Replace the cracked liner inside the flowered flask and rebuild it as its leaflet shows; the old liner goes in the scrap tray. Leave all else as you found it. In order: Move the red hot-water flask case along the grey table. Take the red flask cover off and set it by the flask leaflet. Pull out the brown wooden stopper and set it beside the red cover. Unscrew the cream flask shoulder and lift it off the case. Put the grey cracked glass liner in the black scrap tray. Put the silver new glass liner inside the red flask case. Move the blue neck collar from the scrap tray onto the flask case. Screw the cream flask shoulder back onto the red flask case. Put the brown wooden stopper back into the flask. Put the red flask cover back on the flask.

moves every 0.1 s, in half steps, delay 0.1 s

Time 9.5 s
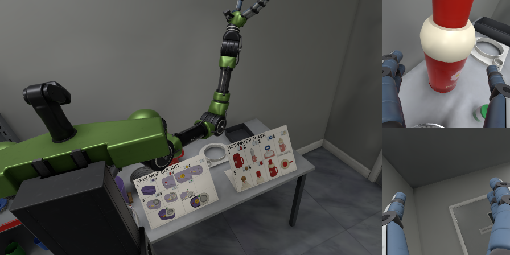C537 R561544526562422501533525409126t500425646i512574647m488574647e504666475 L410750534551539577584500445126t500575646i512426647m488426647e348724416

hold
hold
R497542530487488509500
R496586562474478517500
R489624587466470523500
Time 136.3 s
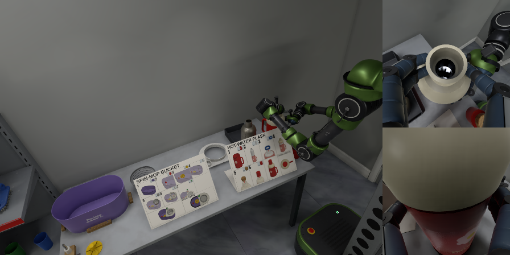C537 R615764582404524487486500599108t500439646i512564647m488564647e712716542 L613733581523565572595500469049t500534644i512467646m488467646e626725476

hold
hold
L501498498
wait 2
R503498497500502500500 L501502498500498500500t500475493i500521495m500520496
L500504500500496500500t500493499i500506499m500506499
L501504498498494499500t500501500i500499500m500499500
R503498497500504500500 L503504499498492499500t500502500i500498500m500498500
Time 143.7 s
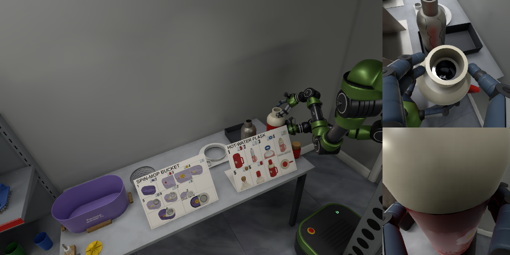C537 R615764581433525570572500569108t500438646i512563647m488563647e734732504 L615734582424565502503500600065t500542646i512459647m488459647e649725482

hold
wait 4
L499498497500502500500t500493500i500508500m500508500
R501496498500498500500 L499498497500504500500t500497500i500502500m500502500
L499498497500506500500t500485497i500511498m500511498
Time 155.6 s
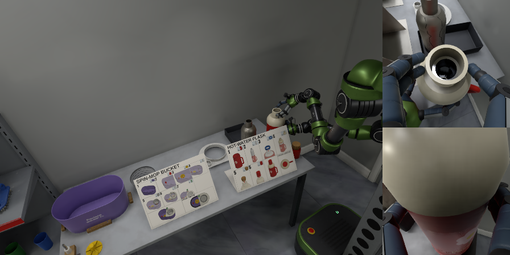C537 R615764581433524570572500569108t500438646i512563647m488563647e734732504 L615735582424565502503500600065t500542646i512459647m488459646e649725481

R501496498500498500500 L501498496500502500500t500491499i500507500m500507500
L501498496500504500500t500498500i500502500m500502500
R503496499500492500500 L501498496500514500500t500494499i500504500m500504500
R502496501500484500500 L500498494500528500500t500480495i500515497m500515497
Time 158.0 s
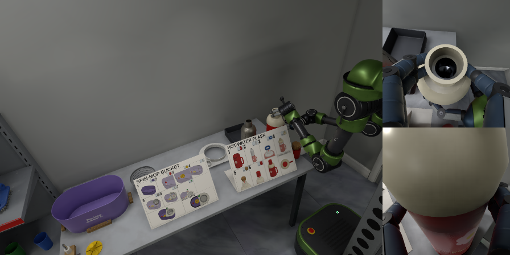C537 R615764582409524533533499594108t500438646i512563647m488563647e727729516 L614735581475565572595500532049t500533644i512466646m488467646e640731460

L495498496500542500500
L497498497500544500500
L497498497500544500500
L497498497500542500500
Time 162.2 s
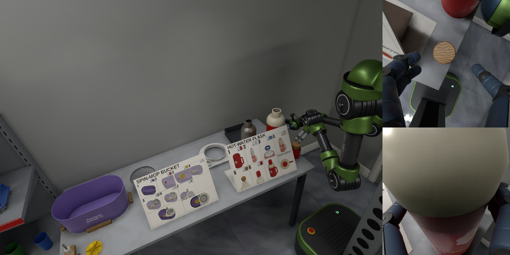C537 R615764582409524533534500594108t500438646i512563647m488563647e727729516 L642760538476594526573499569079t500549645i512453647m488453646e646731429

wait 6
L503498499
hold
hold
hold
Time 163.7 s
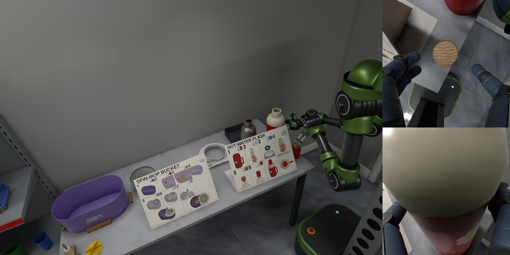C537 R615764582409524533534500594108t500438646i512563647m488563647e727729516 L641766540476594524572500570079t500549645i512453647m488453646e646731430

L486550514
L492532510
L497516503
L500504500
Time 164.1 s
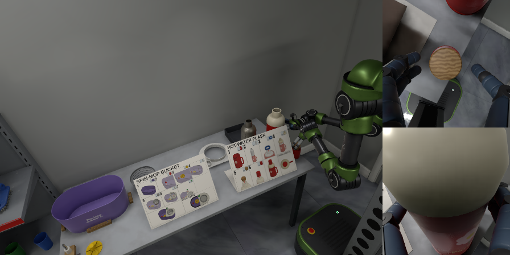C537 R615764582409524533534500594108t500438646i512563647m488563647e727729516 L638774542476594524572500570079t500549645i512453647m488453646e647731431

hold
hold
Lt500495501i500504500m500505501
Lt500487501i500512500m500512501
Lt500487500m500512500
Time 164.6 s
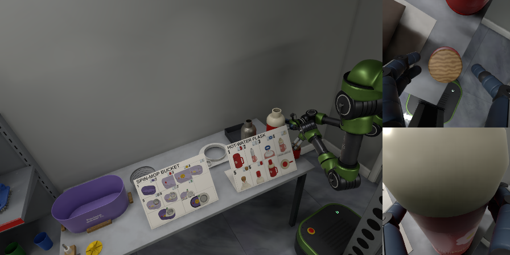C537 R615764582409524533534500594108t500438646i512563647m488563647e727729516 L638775542476594524572500570078t500548645i512453647m488453646e647731431

L503498499t500488500i500512500m500512500
Lt500488500i500512500m500512500
Lt500496499i500503499m500503499
Lt500484496i500512497m500512497
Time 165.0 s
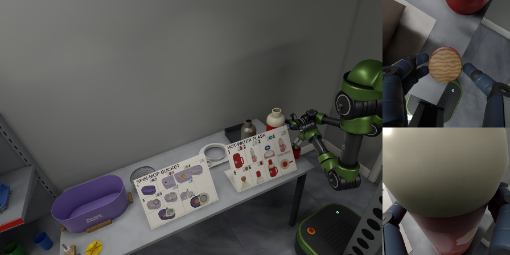C537 R615764582409524533534500594108t500438646i512563647m488563647e727729516 L638775542476594524572500570049t500533646i512467647m488467647e647731431

Lt500473490i500521494m500521494
Lt500466486i500528492m500527492
Lm500527492
Li500528491m500528491
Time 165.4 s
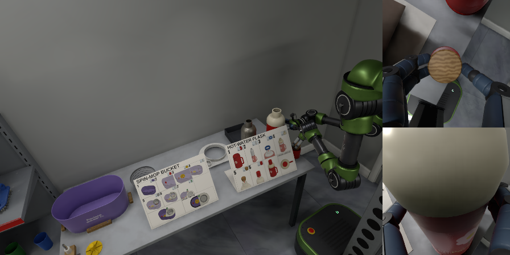C537 R615764582409524533534500594108t500438646i512563647m488563647e727729516 L638775542476594524572500570043t500529644i512469646m488469646e647731431

Lt500468487
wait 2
L501476498
L502448501
Ri500471502m500468502 L499412508499500502500
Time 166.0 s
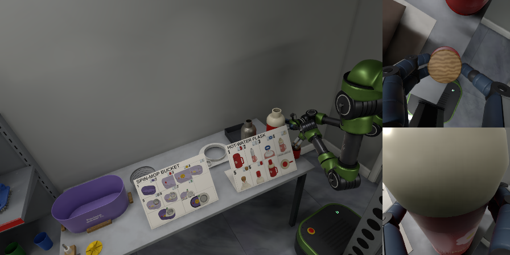C537 R615764582409524533534500594108t500438646i512563647m488563647e727729516 L638773542476594524572500570042t500529644i512469646m488470646e647731431

L496388516
L491374529497500501500
L487370540
L484368547
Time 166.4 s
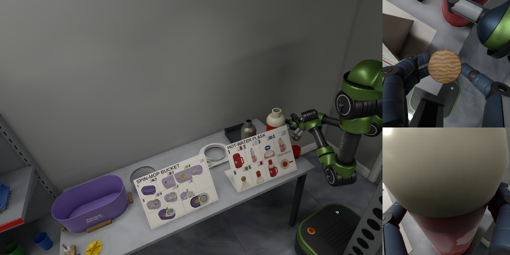C537 R615764582409524533534500594108t500438646i512563647m488563647e727729516 L637755546476594524572501570042t500529644i512469646m488470646e646732437

L482370551497502501500
L482370553496502500500
L480374557
L470388568
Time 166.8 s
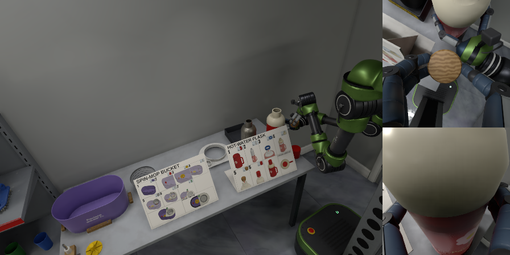C537 R615764582409524533534500594108t500438646i512563647m488563647e727729516 L634733555476594523572502569042t500529644i512469646m488470646e644731458

L460410577497500501500
L456440575
L461468562498502499500
L475486537
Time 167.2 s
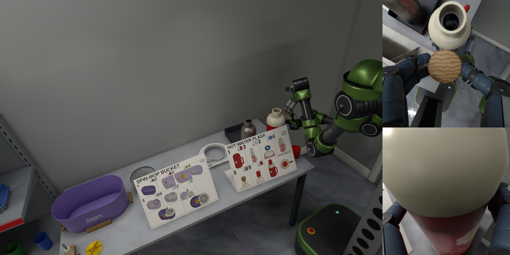C537 R615764582409524533534500594108t500438646i512563647m488563647e727729516 L628719567476595521572503569042t500529644i512469646m488470646e640725480

L487494517
hold
hold
hold
L486500514
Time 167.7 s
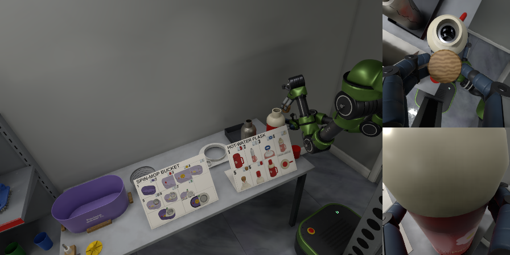C537 R615764582409524533534500594108t500438646i512563647m488563647e727729516 L625718571477595521573503568042t500529644i512469646m488470646e638723485

L471498530
L453498548
L447500555
L456510547
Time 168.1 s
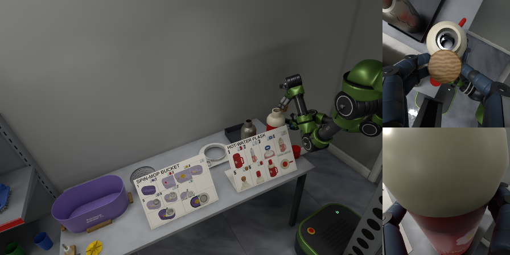C537 R615764582409524533534500594108t500438646i512563647m488563647e727729516 L621718575477595521573503568042t500529644i512469646m488470646e636721488

L468522533
L485530516
L494532504
L500534500
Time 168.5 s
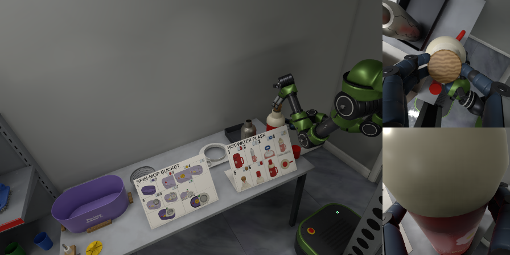C537 R615764582409524533534500594108t500438646i512563647m488563647e727729516 L615722582477595521573503568042t500529644i512469646m488470646e633720491

L501532498
L501530498
L501528498
L501524498
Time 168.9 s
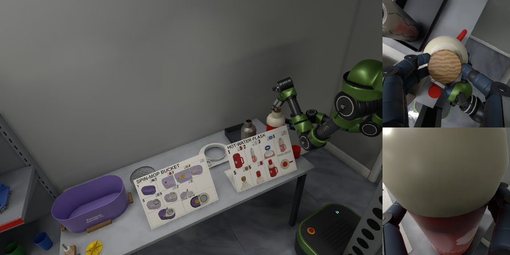C537 R615764582409524533534500594108t500438646i512563647m488563647e727729516 L615727582477595521573503568042t500529644i512469646m488469646e634721488

L501526498
L501528498
L501526498
hold
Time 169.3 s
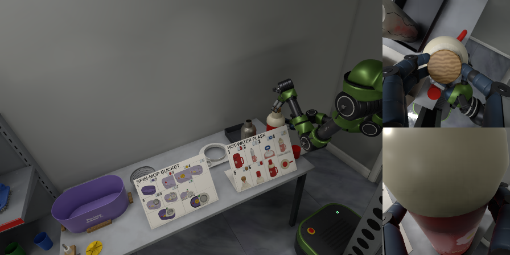C537 R615764581409524533534500594108t500438646i512563647m488563647e727729516 L615728582476595522573503568042t500528644i512469646m488469646e634721488

hold
L501516498
L501506498
L501498498
L501492496
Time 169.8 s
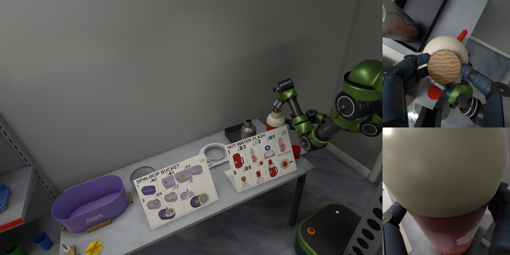C537 R615764582409524533534500594108t500438646i512563647m488563647e727729516 L615728582476595522573503568042t500528644i512468646m488469646e634721488

L501490496
hold
hold
hold
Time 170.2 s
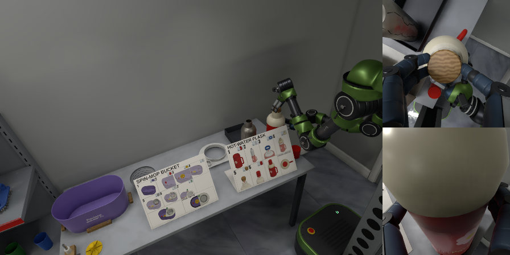C537 R615764582409524533534500594108t500438646i512563647m488563647e727729516 L615727582477595521573503568042t500528644i512469646m488469646e634721489

L501496496502498501500t500483495i500515497m500515497
L501500498t500499500i500501500m500501500
Lt500501500i500499500m500499500
L501500498500498500500t500502500i500497500m500497500
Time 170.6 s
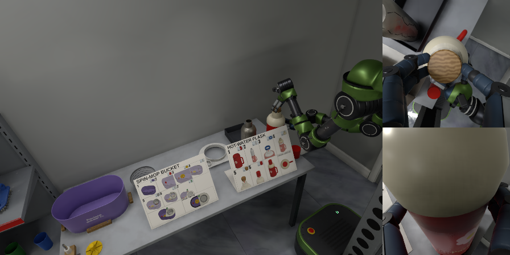C537 R615764582409524533534500594108t500438646i512563647m488563647e727729516 L615727582477595522573502569046t500530644i512467647m488468646e634721488

Lt500503500i500497500m500497500
L501498496t500509500i500492500m500492500
L504490495t500520501i500485500m500485500
L507478492500502500500t500520501i500484500m500483500
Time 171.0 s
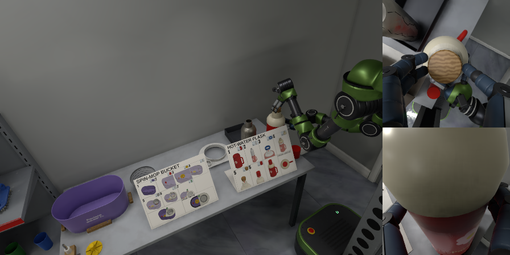C537 R615764582409524533534500594108t500438646i512563647m488563647e727729516 L615727582476595521572502569056t500536644i512462647m488463646e634721488

L513454488i500488500
L521438480t500506500
L544446459501496503500
L565474437501492503500
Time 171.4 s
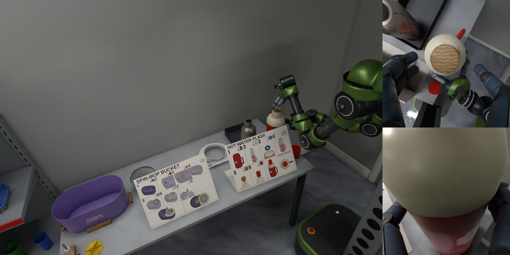C537 R615764582409524533534500594108t500438646i512563647m488563647e727729516 L618719579476595522572502569088t500553645i512448647m488448646e634720490

L581514422503488503500
L588544416503486503500
L591562415503484503500
L591568415503484503500
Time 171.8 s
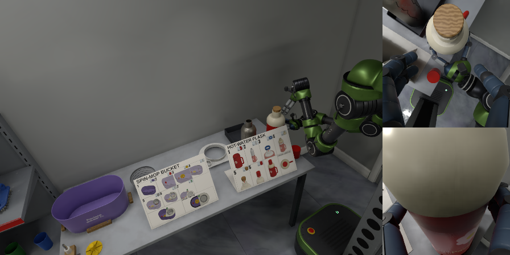C537 R615764582409524533534500594108t500438646i512563647m488563647e727729516 L630722568473594522568502574088t500553645i512448647m488448646e640725481

L589570414503482503500
L587574413505482504500
L577582416505482504500
L563594421505482504500
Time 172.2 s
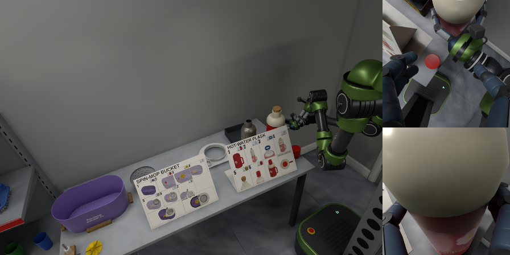C537 R615764582409524533534500594108t500438646i512563647m488563647e727729516 L647736552468593520558502581088t500553645i512448647m488448646e646732455

L537608433505482504500
L512620442506482502500
L488626454506484502500
L473624464506486502500
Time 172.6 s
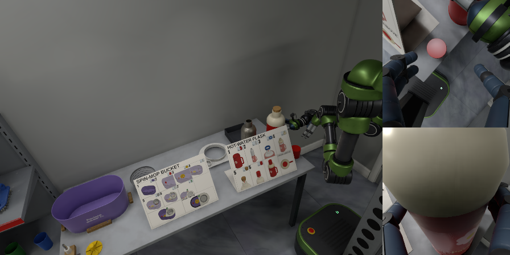C537 R615764582409524533534500594108t500438646i512563647m488563647e727729516 L650756542464591519549501587088t500553645i512448647m488448646e643732436

L471606474503488503500
L476582480503490503500
L486548486
hold
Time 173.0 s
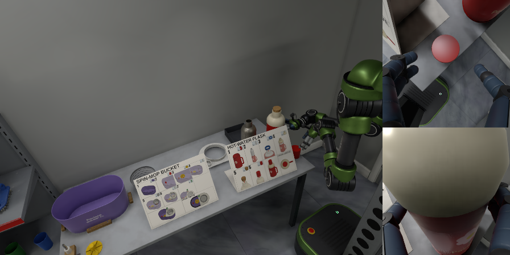C537 R615764582409524533534500594108t500438646i512563647m488563647e727729516 L646771539462590519544500590088t500553645i512448647m488448646e642731428

hold
hold
hold
L497512503
L489526506
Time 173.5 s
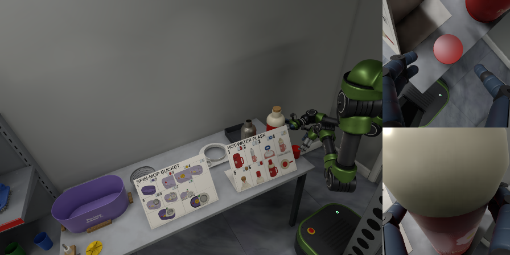C537 R615764582409524533534500594108t500438646i512563647m488563647e727729516 L645772538462590519544500590088t500553645i512448647m488448646e642731428

L483540511
L480548514
L478552513
L478552513
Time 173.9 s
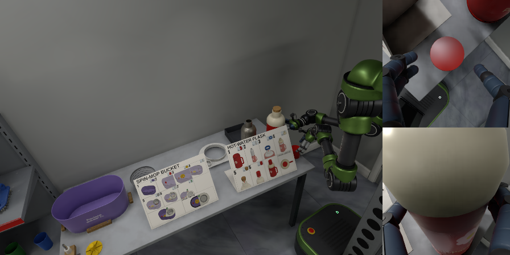C537 R615764582409524533534500594108t500438646i512563647m488563647e727729516 L642780541461590518544500590088t500553645i512448647m488448646e643731429

L480548512501500498500
L483540511
L489524506
hold
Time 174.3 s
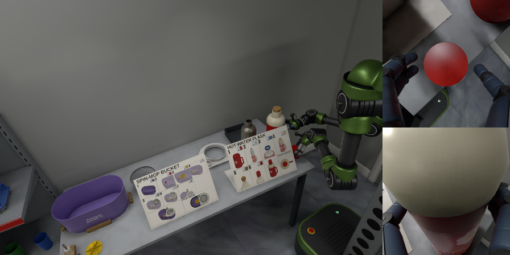C537 R615764582409524533534500594108t500438646i512563647m488563647e727729516 L639787543462591518544500590088t500553645i512448647m488448646e644731431

hold
L501500498
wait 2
Lt500491500i500508500m500509500
Lt500487500i500512500m500512500
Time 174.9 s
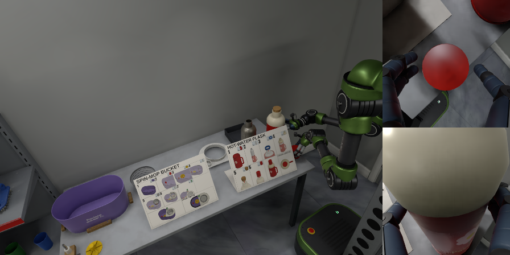C537 R615764582409524533534500594108t500438646i512563647m488563647e727729516 L638788543462591519544500590088t500553645i512448647m488448646e644731431

Lt500488500i500512500m500512500
L502498501t500488500i500512500m500512500
Lt500497500i500502500m500503500
Lt500485498i500511499m500511499
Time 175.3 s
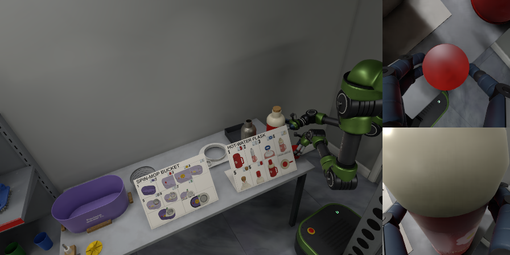C537 R615764582409524533534500594108t500438646i512563647m488563647e727729516 L639788543462591519544500590060t500539645i512462647m488461647e644731431

Lt500473493i500520496m500521496
Lt500464487i500528493m500529493
Lt500466488
Lt500466488i500530492m500532492
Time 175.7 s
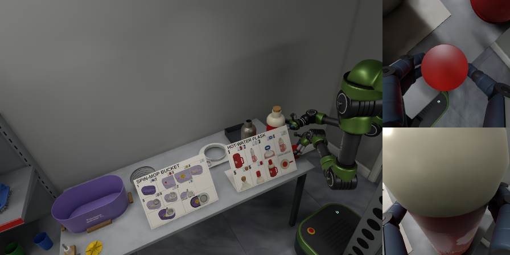C537 R615764582409524533534500594108t500438646i512563647m488563647e727729516 L639788543462591519544500590056t500535644i512462647m488462646e644731431

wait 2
L501476498
L503450497
L508416490
L516394480500502500500
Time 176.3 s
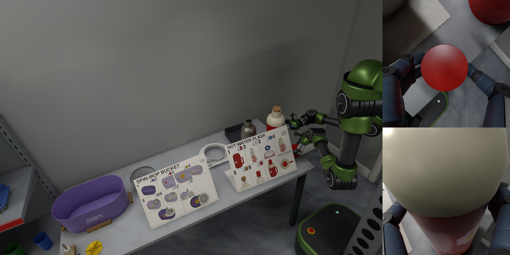C537 R615764582409524533534500594108t500438646i512563647m488563647e727729516 L639785543462591519544500590056t500535644i512462647m488462646e644731431

L527382468500504500500
L536378456498506499500
L540378451497508501500t500467489m500531492
L539376455497508501500
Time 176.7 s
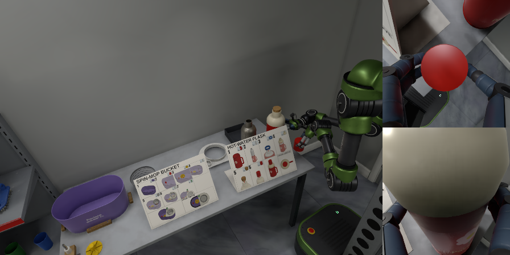C537 R615764582409524533534500594108t500438646i512563647m488563647e727729516 L642766539463591520545499589056t500535644i512462647m488462646e643731428

L526374476498508499500
L512374502498510499500
L490382537498510499500
L473394565498510499500
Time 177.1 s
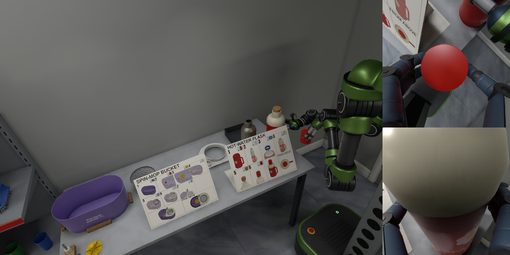C537 R615764582409524533534500594108t500438646i512563647m488563647e727729516 L647743535464591521551500586056t500535644i512462647m488462646e643732435

L458406587498508499500
L453416595498508499500
L449420600499508502500
L449422600499508502500
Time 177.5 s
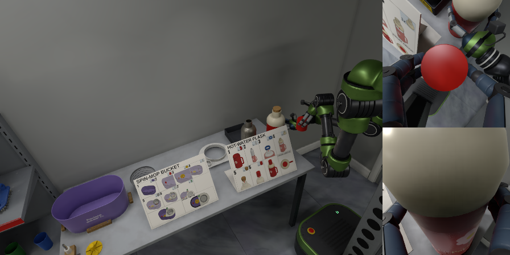C537 R615764582409524533534500594108t500438646i512563647m488563647e727729516 L640727549466591522555500584056t500535644i512462647m488462646e646731459

L449422598500508500500
L451426595500508500500
L457438578
L466452560500504500500
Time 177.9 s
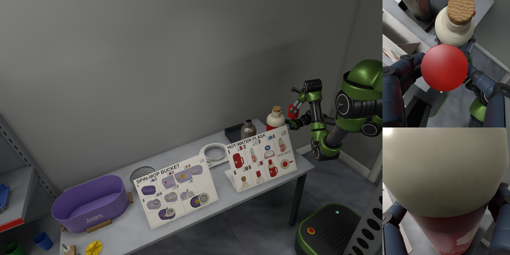C537 R615764582409524533534500594108t500438646i512563647m488563647e727729516 L633716564467592523558501581056t500535644i512462647m488462646e644727477

L481470533
hold
L499494502
hold
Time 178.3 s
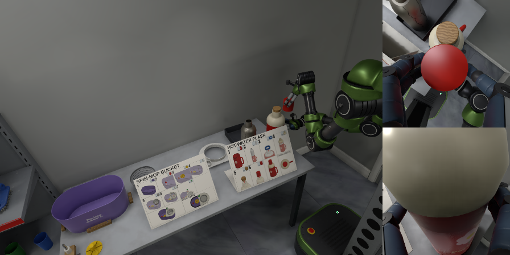C537 R615764582409524533534500594108t500438646i512563647m488563647e727729516 L628710572467592523560501580056t500535644i512462647m488462646e642722487

hold
hold
L486498509
L468498522
L450496536502500501500
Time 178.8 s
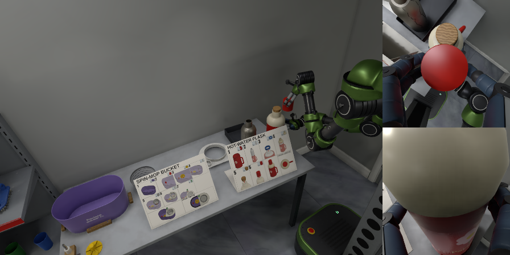C537 R615764582409524533534500594108t500438646i512563647m488563647e727729516 L626710574467592523560501580056t500535644i512462647m488462646e641722488

L440498543
L443506542
L450514536
L468524522
